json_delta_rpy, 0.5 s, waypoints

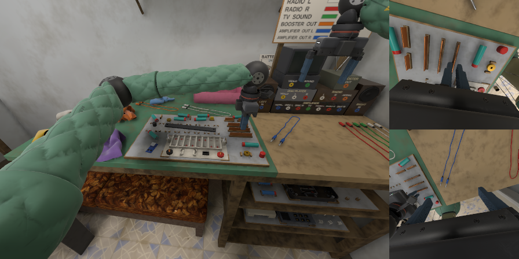R 727 -307 1087, 0 0 -100, 0 -100 0, 110. L 688 -81 892, 0 0 -100, -99 -12 0, 10. Base. Camera 149 15 1228, 80 17 -57, 21 -98 0

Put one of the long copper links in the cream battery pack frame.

{"right": {"position": {"x": 0.4, "y": 0.3, "z": -0.2}, "rotation": {"roll": -0.1, "pitch": 0.0, "yaw": 0.0}}, "left": {"position": {"x": -2.4, "y": 1.5, "z": -30.0}, "rotation": {"roll": -0.3, "pitch": 0.0, "yaw": -0.1}}, "base": {"forward": -0.1, "left": 0.0, "turn_left": 0.0}}
